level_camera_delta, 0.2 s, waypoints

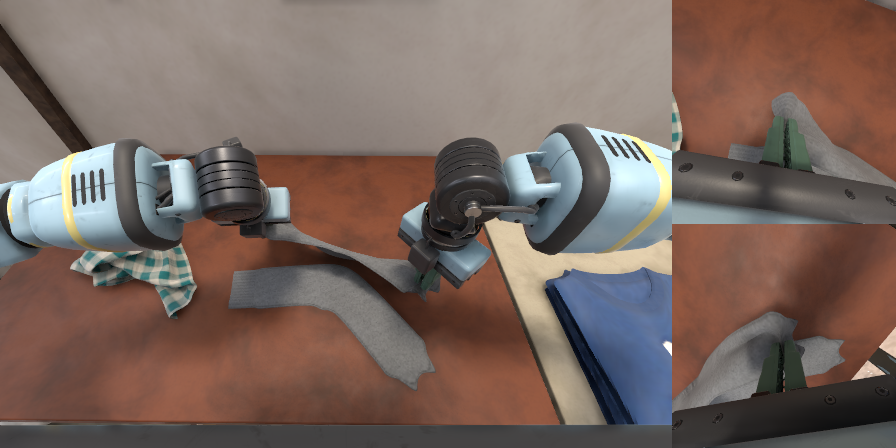R 142 423 240, 0 100 0, 60 0 -80, 4. L -130 415 359, -4 87 50, 100 1 6, 4. Base. Head 0 50. Camera 1342, 0 77 64, 100 0 0

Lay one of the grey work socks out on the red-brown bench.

R500499476499497500502 L493499466499496501501 B500500500
